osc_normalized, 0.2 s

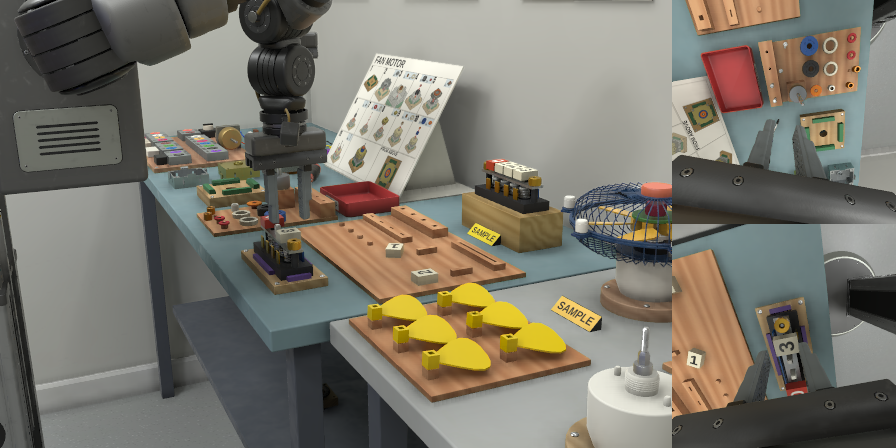R 339 -53 956, 0 0 -100, -100 -7 0, 36. L 451 350 1074, 0 0 -100, -95 31 0, 24. Base. Camera 69 -1175 1274, 28 92 -28, 95 -30 -3

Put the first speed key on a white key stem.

[0.179, 0.027, 0.125, 0.003, 0.000, 0.248, 0.23, 0.000, 0.000, 0.000, 0.000, 0.000, 0.000, 0.57, 0.000, 0.000, 0.000]
